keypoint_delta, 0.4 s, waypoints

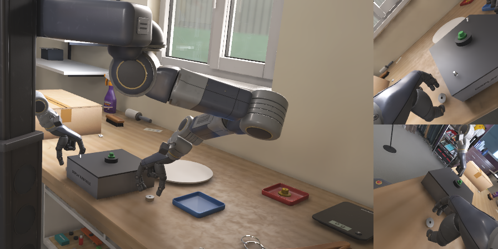R -66 484 1155, -1 100 0, -87 -1 49, 44, tips 15 17 124, 24 76 125, 6 76 125, -10 40 66, -21 39 59. L -365 483 1344, 0 100 0, -75 0 -66, 44, tips 15 -17 124, 24 -77 125, 7 -76 126, -10 -40 66, -21 -39 60. Base. Camera 523, 2 23 97, 100 -9 0

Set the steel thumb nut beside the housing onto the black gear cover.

R501510499495500502504500497t501505499i500497499m500497500r500500500l501500500 L499511500506499504495499495t500493500i499503500m500504499r500500499l500500499 B500500500
